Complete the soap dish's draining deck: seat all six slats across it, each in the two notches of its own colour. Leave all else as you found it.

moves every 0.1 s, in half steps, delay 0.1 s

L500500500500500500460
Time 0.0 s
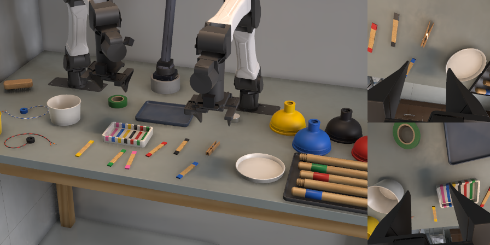C528 R450696668501600500596499473075 L521696614499600500596501471075

R494500502 L494500499498500501460
R484498505 L486502500496500501460
R466498510 L465506501491498501477
R445496514 L443510501485496503500
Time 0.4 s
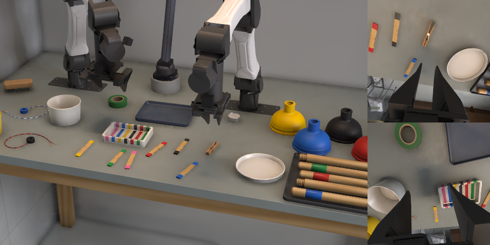C528 R449696668501600500596499472075 L520696614499600498596501471022

R423498521 L425514501480496506500
R406500528498500501500 L413520502477496505500
R394502531 L404524503476496506500
R388502530499498503500 L401524502473494506500
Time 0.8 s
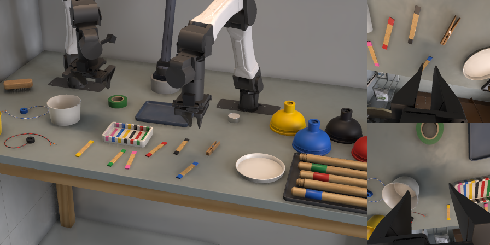C528 R434695672500600500596500472075 L505699614496599486596500473022

R394502528 L401526502473494506500
R404502529 L403528501476494506500
R420502524498500501500 L405532500476496506500
R434502519 L405534500476496506500
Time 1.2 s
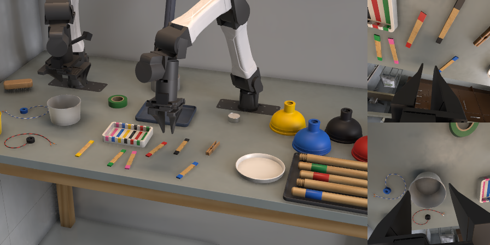C528 R415696678499600500596501472075 L487704615493595470597500476022

R453502512 L407536501474496505500
R471502507 L413538499477494505500
R485502503 L430540498482496505500
R493502500 L447540499485496503500
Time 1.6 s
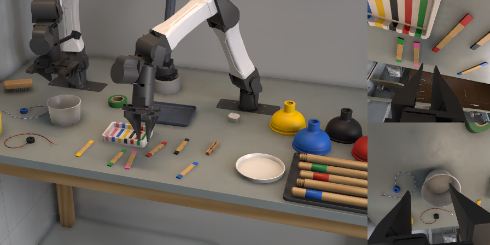C528 R407696680499600499596501472075 L470711615490589456598500479022

L467532500489498502500
L484524501
L493514500
L499508498
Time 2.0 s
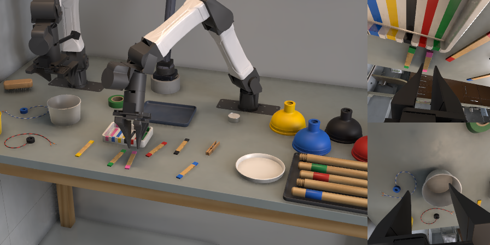C528 R406696680499600499596501472075 L465716615489587452598500479022

hold
hold
L499504498
L497508495498498501500
L497512492498496501500
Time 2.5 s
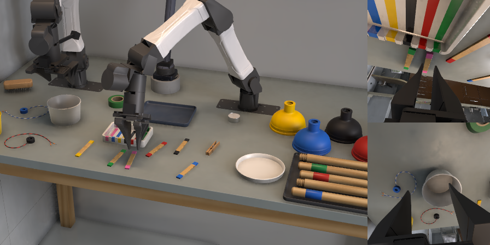C528 R406696680499600499596501472075 L465717615489587452598500479022

L496516493498496501500
L497520495498496501500
L499518496
L499512496
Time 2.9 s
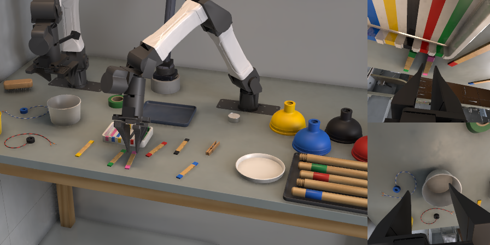C528 R406696680499600499596501472075 L464719614490587451598501481022

L499508496
hold
hold
L501502497498498501488
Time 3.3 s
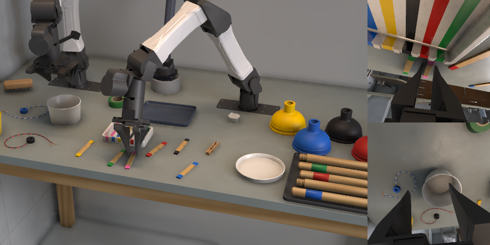C528 R406696680499600500596501472075 L464721614489586451598501481022

hold
hold
L502502499500498500497
hold
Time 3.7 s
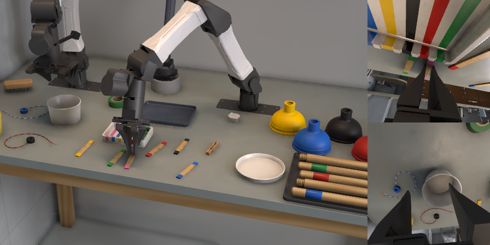C528 R406696680499600500596501472075 L464720614489586451598501481011

hold
L500494500
L499482503
L495464515500500500500
L489450531500502500500
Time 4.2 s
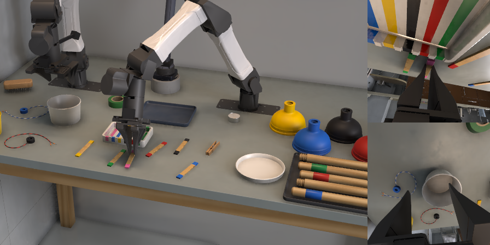C528 R406696680499600500596501472075 L464719614489586451598501481011

L474448560500506500500
L462456584500506500500
L456470601499508498500
L455480603499508498500
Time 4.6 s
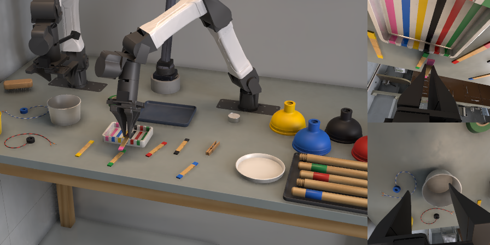C528 R406696680499600500596501472075 L458710627487587452597502477011

L459492598499508498500
L465498590498506501500
L474510570498504501500
L483518551500504500500
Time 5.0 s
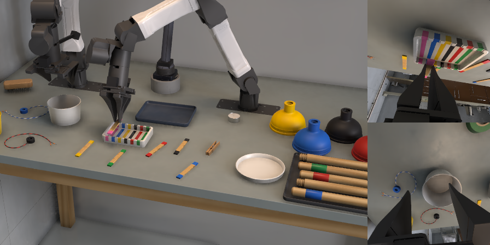C528 R406696680499600500596501472075 L450710644485587452596501472011

L490518528
L495516510
hold
hold
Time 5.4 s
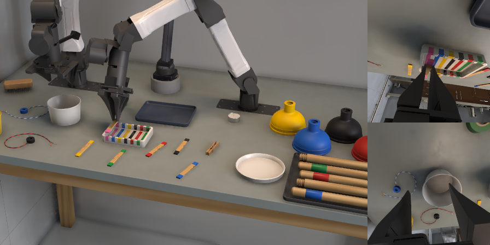C528 R406696680499600500596501472075 L449712649484587453596501470011

hold
L499508498498498501500
L497512499497496502500
L496514501
L494514499
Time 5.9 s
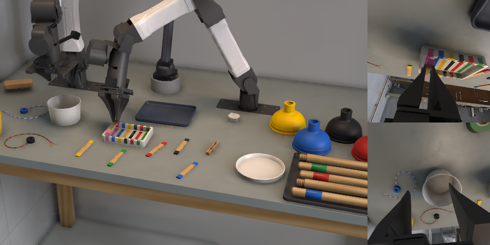C528 R406696680499600500596501472075 L449713650484587453596501471011

L497514499
L499514498
L499510498
hold
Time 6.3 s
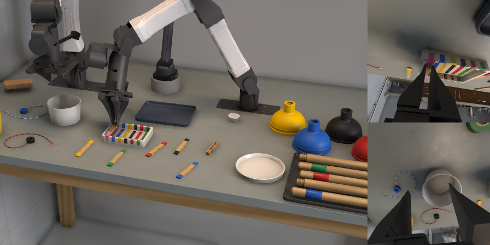C528 R406696680499600500596501472075 L448715650484586452596502472011

hold
L499502498
L498496497
L498498497500502500500
hold
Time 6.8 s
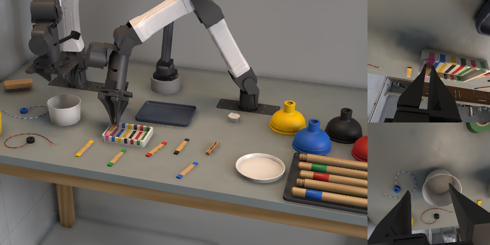C528 R406696680499600500596501472075 L448715649484586452596502472011

L499508498
L499514498
hold
hold
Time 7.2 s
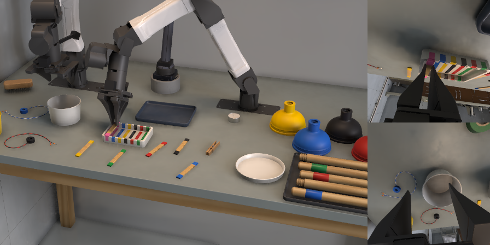C528 R406696680499600500596501472075 L448715649484586452596502471011

L497502499
L498496497
L498496497498502501500
L499500496
L499508496
L499512498
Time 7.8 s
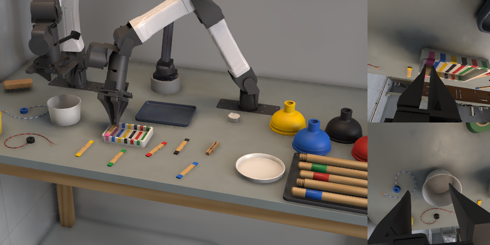C528 R406696680499600500596501472075 L448715648484586451596502471011

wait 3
L498512497
hold
L498512497
hold
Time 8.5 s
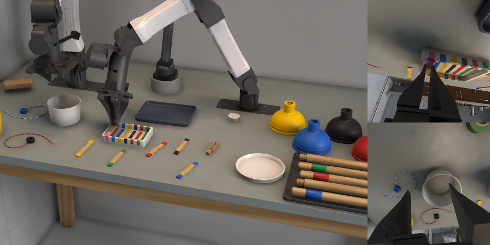C528 R406696680499600500596501472075 L448716648483585451596502470011

hold
L499514498
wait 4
L499516498
hold
L499516498
hold
hold
L499510498500500500504
L499504498
hold
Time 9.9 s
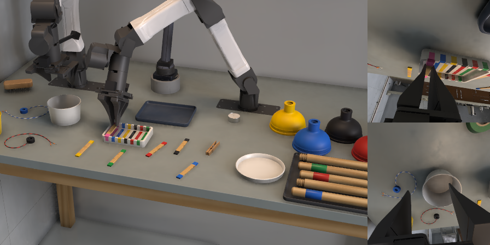C528 R406696680499600500596501472075 L448716648483585451596502471015

hold
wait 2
L499496498
L499490498
L502480496
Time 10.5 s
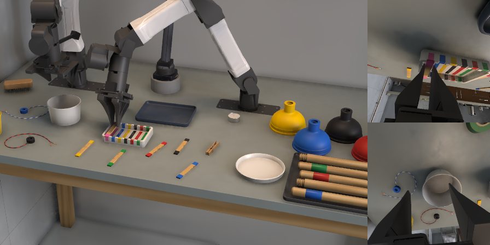C528 R406696680499600500596501472075 L448716648483585451596502471015

L509474492500502500500
L524472482500504500500
L540476469499508498500
L557482456501510497500
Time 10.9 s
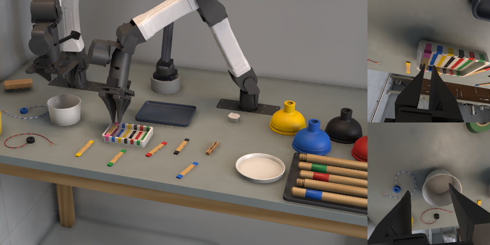C528 R406696680499600500596501472075 L451712646482585451595502469015

L564486444500512500500
L574490435500512500500
L582494428500514500500
L589496420500516500500
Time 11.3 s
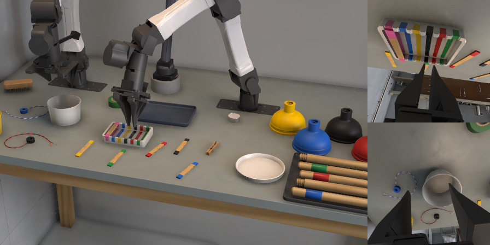C528 R406696680499600500596501472075 L463709635480585452593501463015

L594498417500516500500
L597502418500516500500
L600504416499516498500
L600510416499516498500
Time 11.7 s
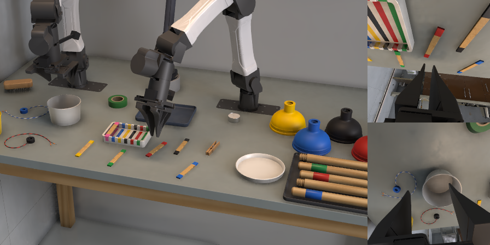C528 R406696680499600500596501472075 L481710620476585454589500454015

L595514419500516500500
L583516429500516500500
L569518438500514500500
L553524453500510500500
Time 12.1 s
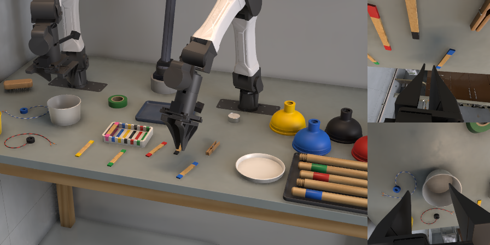C528 R406696680499600500596501472075 L498712606473586456584499446015

L538528466500506500500
L520524480
L509518492
hold
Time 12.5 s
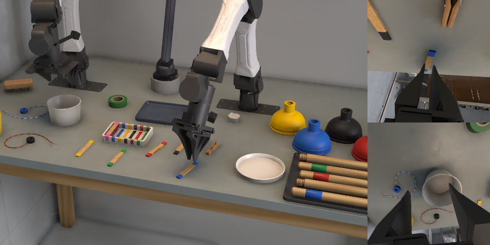C528 R406696680499600500596501472075 L505717600472586457582499443015

hold
hold
L497508499500504500507
L497514499
L497516499
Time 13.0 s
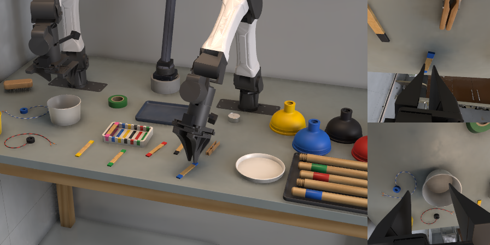C528 R406696680499600500596501472075 L505717600472586457582499443015

L498518501498502501500
L500516500
L499512498
hold
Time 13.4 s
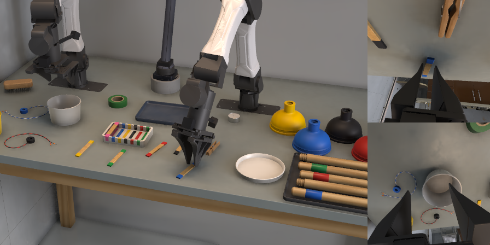C528 R406696680499600500596501472075 L505720600471586457582499442022

hold
L497504499500502500488
hold
hold
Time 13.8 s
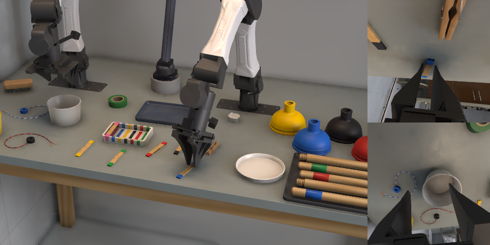C528 R406696680499600500596501472075 L505721600471586457582499442012

L499504498500500500497
hold
hold
hold
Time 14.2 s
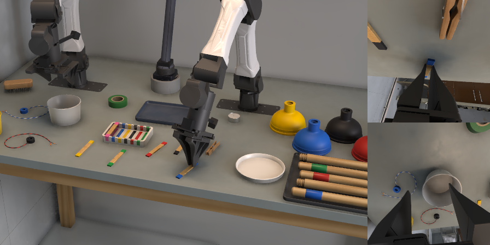C528 R406696680499600500596501472075 L505721600471586457581499442011

hold
L501494497
L497484499
L484468513500498500500
L468456528500494500500
L446454549500490500500
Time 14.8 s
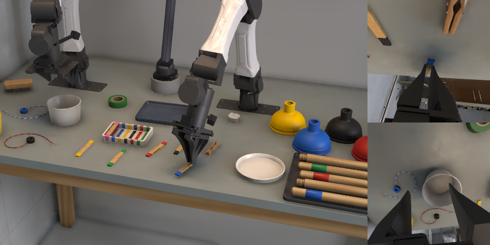C528 R406696680499600500596501472075 L503717601471586457582499443011

L433462565501486502500
L425470572501484502500
L420474576500484500500
L417480578502484499500
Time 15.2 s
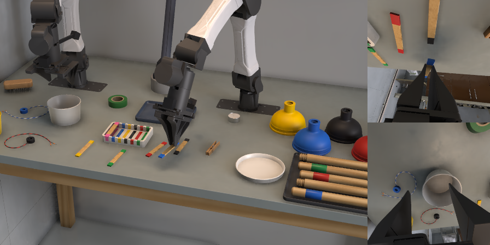C528 R406696680499600500596501472075 L490711613474586455586500449011

L417486578502484499500
L415494579502484499500
L417498581500484500500
L419502581500484500500
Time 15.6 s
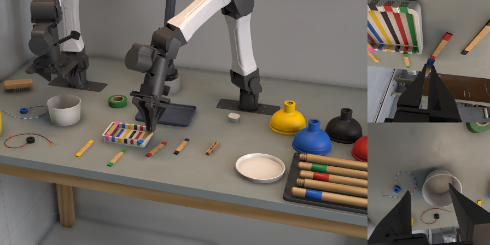C528 R406696680499600499596501472075 L474708628478586454591501458011

L419506581502484499500
L425508572502486499500
L434512564500486500500
L447516551500488500500
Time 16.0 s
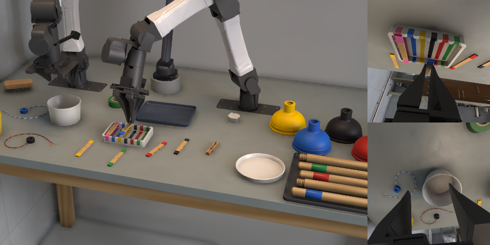C528 R406696680499600499596501472075 L461709640482586453594501466011

L461518540
L479516523500496500500
L492514510
L498510501
